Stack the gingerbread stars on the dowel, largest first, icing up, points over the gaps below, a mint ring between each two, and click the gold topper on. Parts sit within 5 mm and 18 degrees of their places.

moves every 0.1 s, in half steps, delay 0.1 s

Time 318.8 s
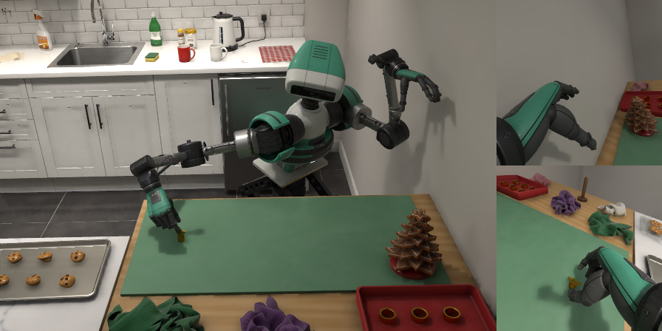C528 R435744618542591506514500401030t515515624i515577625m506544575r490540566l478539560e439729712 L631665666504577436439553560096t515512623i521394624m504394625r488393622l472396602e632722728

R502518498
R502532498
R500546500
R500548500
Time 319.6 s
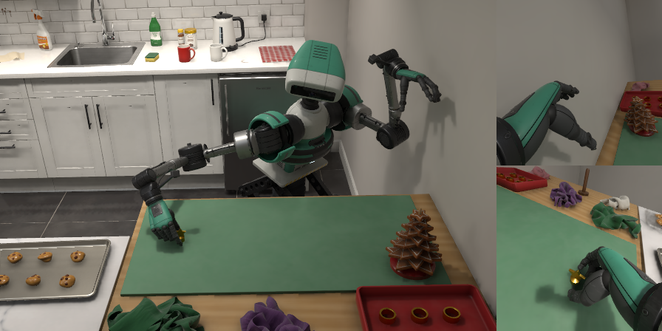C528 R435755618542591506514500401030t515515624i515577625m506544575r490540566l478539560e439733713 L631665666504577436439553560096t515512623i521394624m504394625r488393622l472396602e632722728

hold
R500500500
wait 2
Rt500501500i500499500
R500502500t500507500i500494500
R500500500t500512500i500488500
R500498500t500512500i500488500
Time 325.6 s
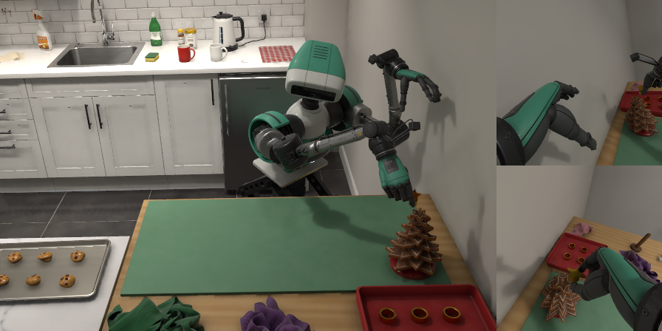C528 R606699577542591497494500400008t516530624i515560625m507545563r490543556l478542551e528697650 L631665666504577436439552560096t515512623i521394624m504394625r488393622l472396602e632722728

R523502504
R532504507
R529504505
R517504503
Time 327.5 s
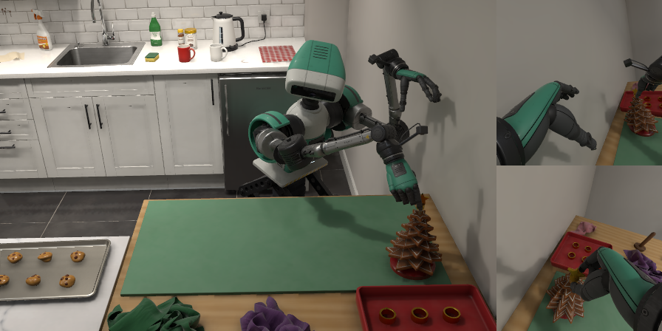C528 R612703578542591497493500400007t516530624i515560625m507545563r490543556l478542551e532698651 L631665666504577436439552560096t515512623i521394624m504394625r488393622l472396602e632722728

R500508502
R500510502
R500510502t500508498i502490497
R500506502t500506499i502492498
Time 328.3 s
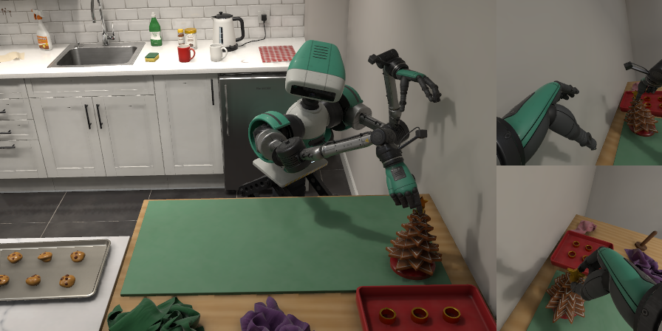C528 R612706578542591497493500400007t515531624i516561626m507545563r490543556l478542551e530700650 L631665666504577436439553560096t515512623i521394624m504394625r488393622l472396602e632722728

Rt501509497i501488496m500500499
Rt500505499i500494498
R500498502t500500501i500501500m500500501
Rt500499500i501502500m500500501
Rt500498500i501502500
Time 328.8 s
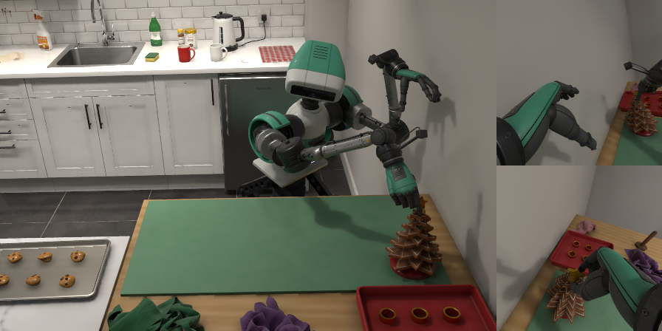C528 R612706578542591497494500400008t515530624i516562626m507545563r490543556l478542551e530700650 L631665666504577436439553560096t515512623i521394624m504394625r488393622l472396602e632722728

Rt500498500i500502500
Rt500497500i500502500
R500494500t500496500i499506500m500499504r500499502l501498502
R500486500i499505500m500500506r500498506l501498503
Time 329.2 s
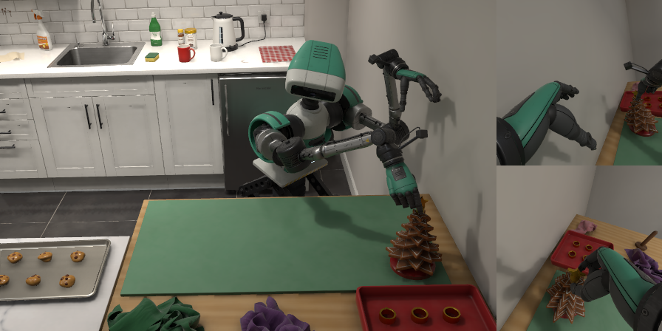C528 R612706578542591497494500400013t515528624i516565626m507545564r490543556l478542551e530700650 L631665666504577436439552560096t515512623i521394624m504394625r488393622l472396602e632722728

R502478500i499503500m500500506r500499505l500498506
R502476500m499500505
R502482502m499500502r500500502l500500503
Rm500500502r500500502l501500502
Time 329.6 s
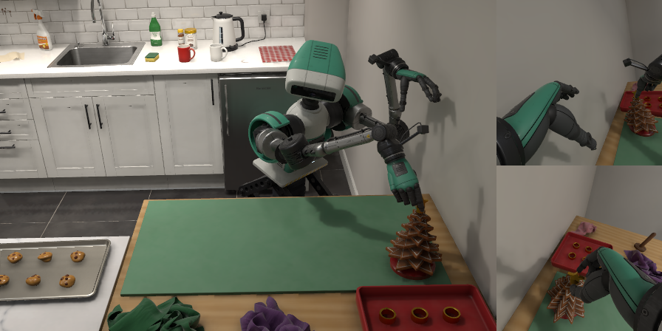C528 R613702578542591497494500400017t515525624i515569626m506544571r490541562l478539557e533698651 L631665666504577436439553560096t515512623i521394624m504394625r488393622l472396602e632722728

Rm500500502r500500502
Rr500500502l501500502
hold
Rt500505500i500495500m500500501r500499502l500500501
hold
Ri500494500
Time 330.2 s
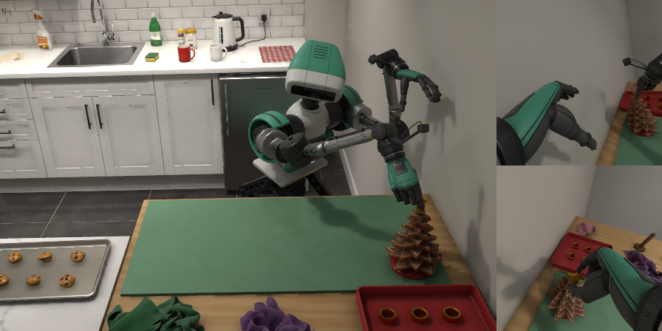C528 R613702578542591497494500400015t515526624i515568626m506544573r490541565l479539560e533697652 L631665666504577436439552560096t515512623i521394624m504394625r488393622l472396602e632722728

Rt500504500i500494500
Ri500494500
Rt500503500i501494500
Rt500504500i501494500
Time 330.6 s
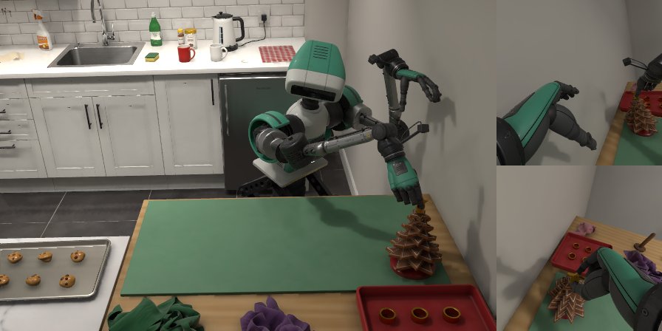C528 R613702578542591497494500400006t515532624i515561626m506544574r490540566l479539560e533697651 L631665666504577436439553560096t515512623i521394624m504394625r488393622l472396602e632722728

Rt500504500i501494500
Rt500504500i501494499
Rt500504500i500497499
Rt500501500
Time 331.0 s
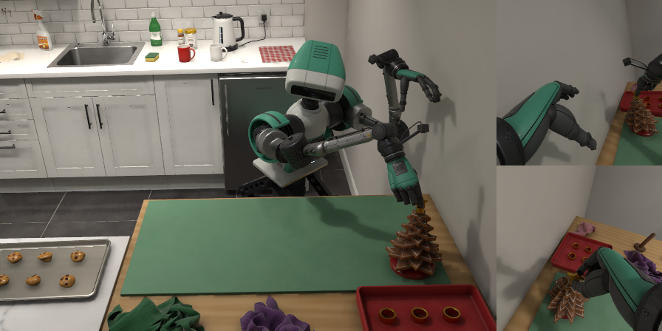C528 R613702578542591497494500400000t515536624i516555626m506544574r490540566l479539560e533697651 L631665666504577436439553560096t515512623i521394624m504394625r488393622l472396602e632722728

Rt500506498i501492498r500500499l500500499
Rt501512496i502485495m500500497r500500497l501500497
Rt502516493i504481492
R500502500t502516494m500500497r500500497l501501497
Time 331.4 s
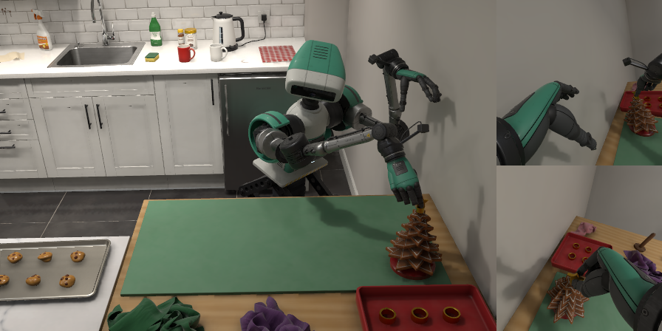C528 R613702578542591497494500400000t515537624i516553626m506544573r490540565l479539559e533697651 L631665666504577436439552560096t515512623i521394624m504394625r488393622l472396602e632722728

R500506502t502517494i504482493m500500497r500500497l501500497
R500512502m500500497l500500498
R500518502m500500497r500500497l500500498
R500522500
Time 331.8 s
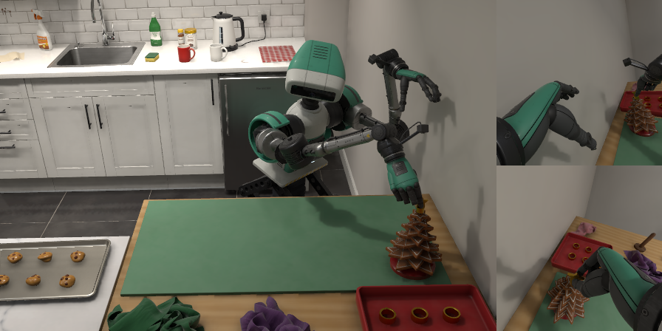C528 R613702578543590497494499400000t515538624i516553626m506544569r490540561l479539555e533698651 L631665666504577436439553560096t515512623i521394624m504394625r488393622l472396602e632722728

R500526498i504481492m500500497r500501497l500501498
R502530498
R502532500
Rm500501497r500501499l500501498
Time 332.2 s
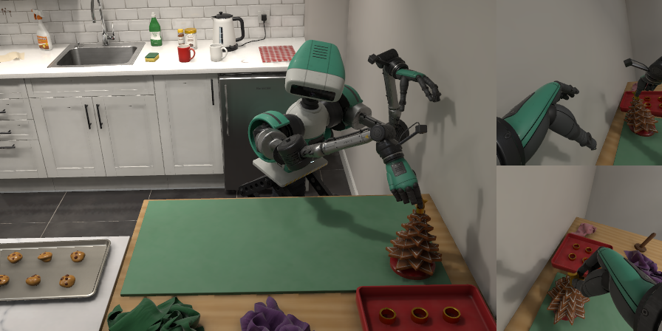C528 R612702578544590496494499400000t515538624i516553626m506544566r490541558l479540553e531699650 L631665666504577436440553560096t515512623i521394624m504394625r488393622l472396602e632722728

hold
hold
Rr499501499
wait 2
R502520498
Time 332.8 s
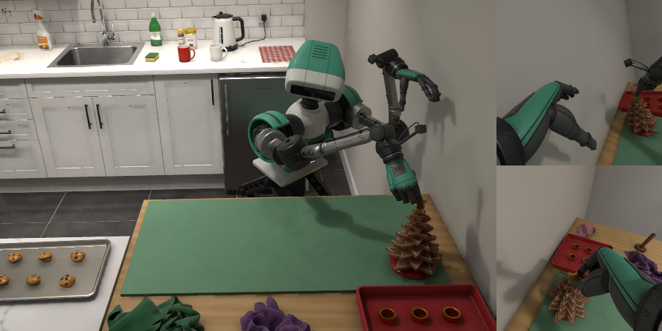C528 R612702578544590495494498400000t516539624i516554626m506545563r490542556l478541551e531699650 L631665667504577436439553560096t515512623i521394624m504394625r488393622l472396602e632722728

R502506498
R502500500
R502494500
hold
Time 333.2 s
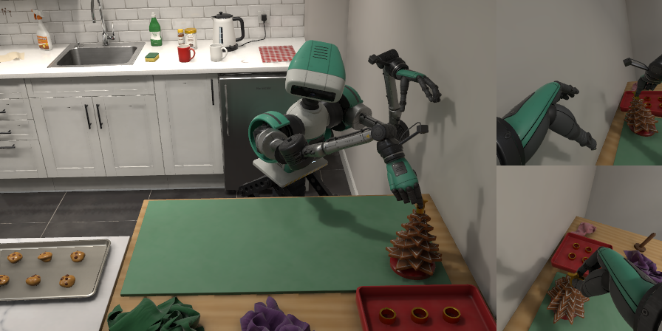C528 R613702578542590497494500400000t515538624i516553626m506545563r490542556l478541551e533698651 L631665666504577436439552560096t515512623i521394624m504394625r488393622l472396602e632722728

R500494502
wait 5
R499492504
hold
hold
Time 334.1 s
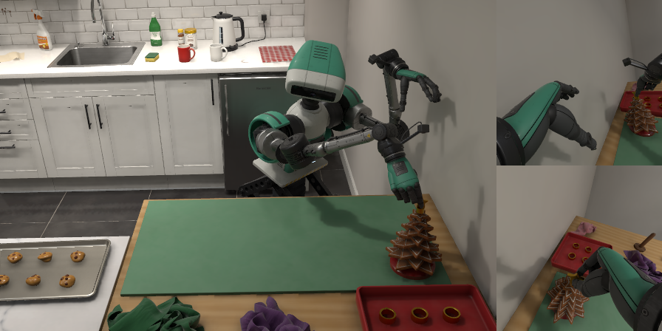C528 R613702578542591497493500400000t515538624i516553626m506545563r490542556l478541551e533697651 L631665666504577436439552560096t515512623i521394624m504394625r488393622l472396602e632722728

hold
Rt503514495i503485494
R499494504t501505498i501494498
Rt500499500i500501500
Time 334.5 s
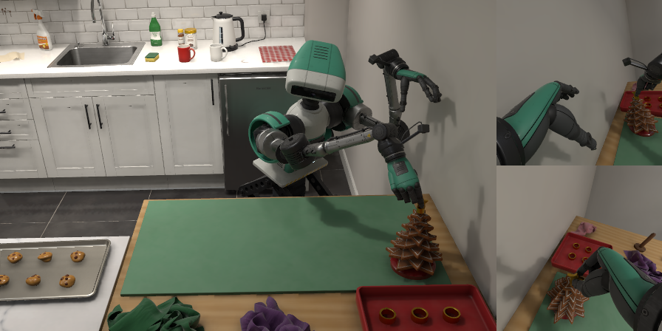C528 R613702578542591497494500400000t515538624i517553626m506545563r490542556l478541551e533697651 L631665666504577436439552560096t515512623i521394624m504394625r488393622l472396602e632722728

Rt500499500i499501500
R498498502t500498500i500501500
Rt500497500i500501499
Rt500495500i499504499m500500501r500500501l500500501
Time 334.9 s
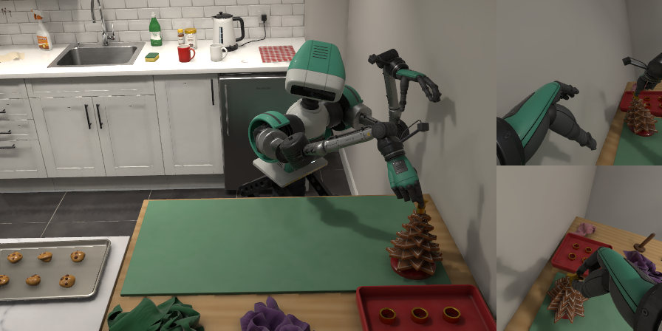C528 R613701578542590497494500400000t515536624i516557627m506545563r490542556l478541551e534697652 L631665666504577436439553560096t515512623i521394624m504394625r488393622l472396602e632722728

R498498500t500490500i498512498m500499505r500500503l500499503
R496482501t501486500i499516499m500499504r500499503l501497504
R494464501t500490500i499512500m500499506r500498506l501498505
R488446502t500496500m500501504r500499505l500500503
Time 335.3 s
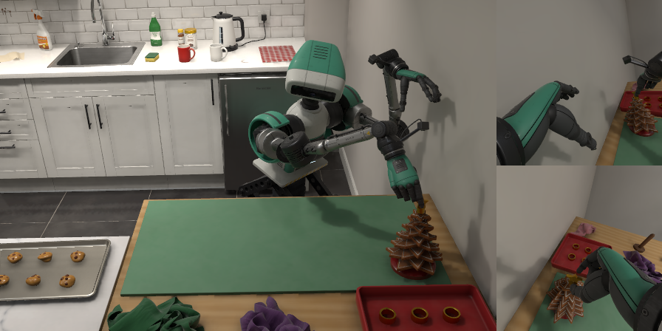C528 R612699578542591497494500400018t515524624i515570625m506544567r490541559l478539554e534696652 L631665666504577436439552560096t515512623i521394624m504394625r488393622l472396602e632722728

R472436503i500501500m500500506r500499505l500500502
R440438502i500499500m500500502r500500502l500500502e467468500
R409448499m500500502r500500502
R385466489m500500502l501500502
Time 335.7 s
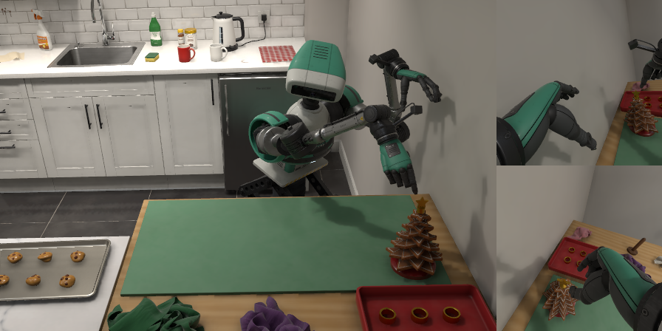C528 R604687578542591497493500400021t515522624i515572625m506544572r490540565l478539558e534689655 L631665666504577436439552560096t515512623i521394624m504394625r488393622l472396602e632722728

R377482483
R383502480
R397518481
R429528486
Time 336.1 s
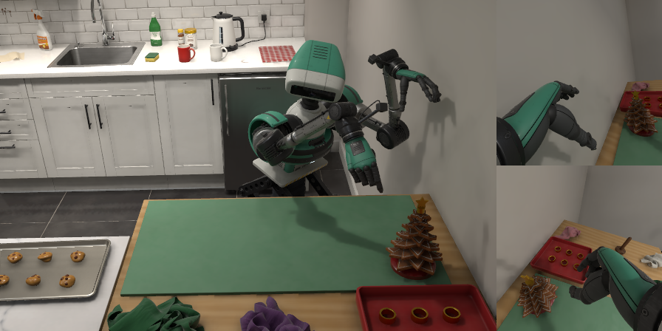C528 R579684575542590497493499400021t515522624i515572625m506544574r490540566l479539559e515692650 L631665666504577436440553560096t515512623i521394624m504394625r488393622l472396602e632722728

R460526493
R486516498
hold
hold
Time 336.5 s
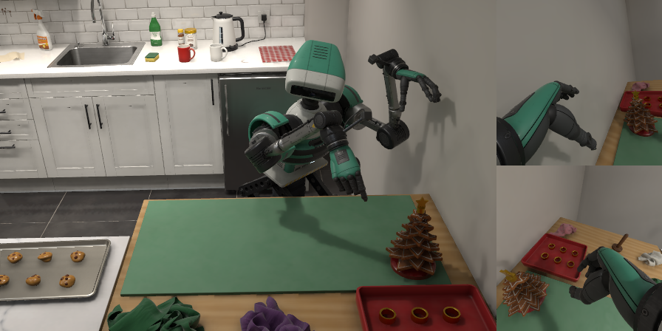C528 R571689573542590497494500400021t515522624i515572625m506544574r490540566l479539559e505697648 L631665666504577436439552560096t515512623i521394624m504394625r488393622l472396602e632722728

hold
R500500500
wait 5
R500502500
hold
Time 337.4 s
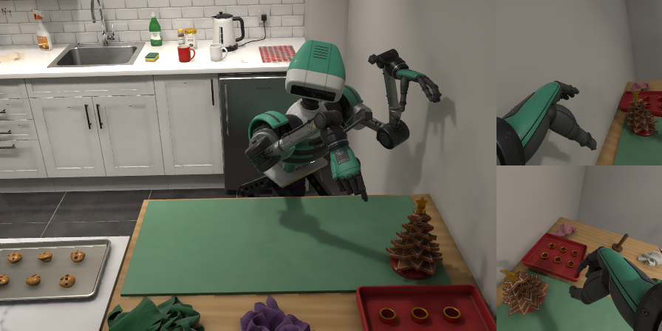C528 R571689573542591497494500400021t515522624i515572625m506544574r490540566l479539559e505697648 L631665666504577436439553560096t515512623i521394624m504394625r488393622l472396602e632722728

hold
hold
hold
hold
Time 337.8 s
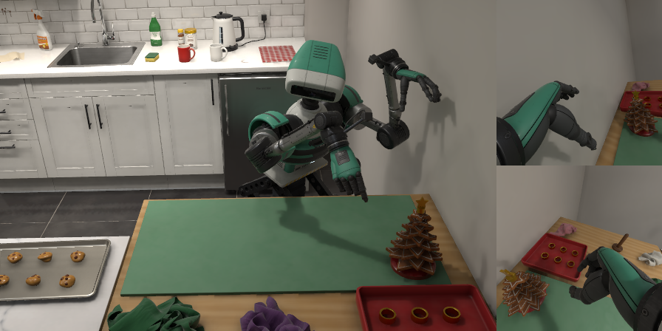C528 R571689573542591497494500400021t515522624i515572625m506544574r490540566l479539559e505698648 L631665666504577436439553560096t515512623i521394624m504394625r488393622l472396602e632722728

hold
hold
hold
hold
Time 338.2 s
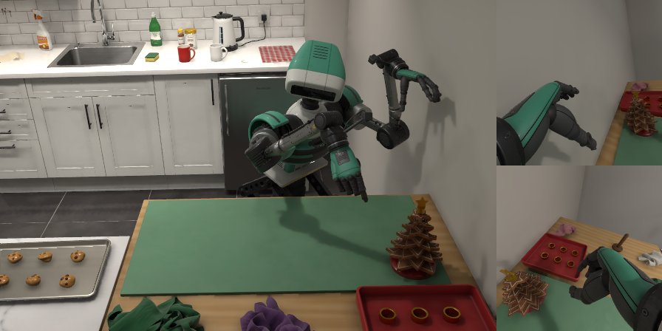C528 R571689573542591497494500400021t515522624i515572625m506544574r490540566l479539559e505698648 L631665666504577436439553560096t515512623i521394624m504394625r488393622l472396602e632722728

done
